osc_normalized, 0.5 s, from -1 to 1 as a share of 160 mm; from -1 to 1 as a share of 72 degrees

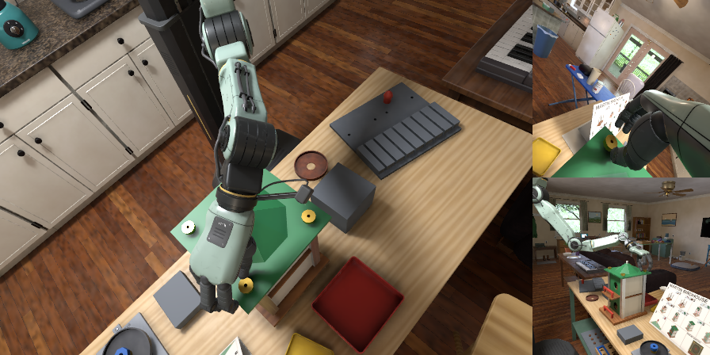R 573 -556 350, 5 -25 -97, 17 -95 26, 37, tips 15 27 149, 30 84 150, 8 83 150, -13 48 79. Base. Camera 771 -558 915, -43 31 -85, 78 60 -18

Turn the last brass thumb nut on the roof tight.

[0.144, -0.111, 0.002, 0.000, 0.000, 0.000, 0.36, 0.020, 0.016, -0.001, 0.000, 0.000, 0.000, 0.000, 0.000, 0.000, 0.000, 0.000, 0.000, 0.000, 0.000, 0.001]
